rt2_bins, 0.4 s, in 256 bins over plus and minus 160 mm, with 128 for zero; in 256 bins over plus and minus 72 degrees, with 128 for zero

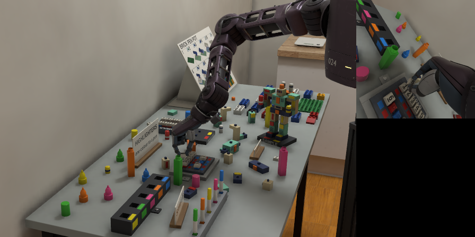R 434 -300 846, 0 0 -100, 93 -36 0, 5, tips 13 26 104, 13 50 105, 6 37 54, -8 35 49, -18 34 44. Base. Camera 1092 1074 1519, -40 -85 -35, -91 42 1

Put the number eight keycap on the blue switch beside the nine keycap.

0 87 134 120 128 128 92 255 128 128 128 128 128 128 128 128 127 128 129 127 128 128 128 128 128 128
